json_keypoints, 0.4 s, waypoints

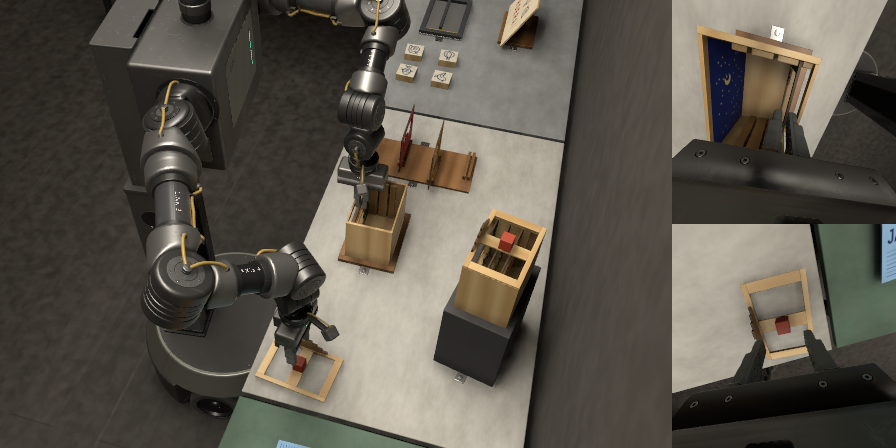R 341 -474 97, -1 0 -100, -23 -97 0, 54. L 419 -73 128, 1 0 -100, -99 12 -1, 7. Camera 543 -1246 1428, -10 64 -76, 99 16 0
{"right": {"points": [341.8, -473.5, 216.7, 349.5, -437.7, 96.6, 332.8, -509.8, 96.9]}, "left": {"points": [418.8, -72.8, 247.8, 405.9, -70.9, 127.8, 433.0, -74.3, 127.9]}}

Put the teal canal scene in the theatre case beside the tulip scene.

{"right": {"points": [341.4, -473.2, 217.1, 349.2, -437.5, 96.9, 332.5, -509.6, 97.2]}, "left": {"points": [417.6, -57.6, 290.7, 404.1, -56.0, 170.6, 432.6, -59.5, 170.8]}}
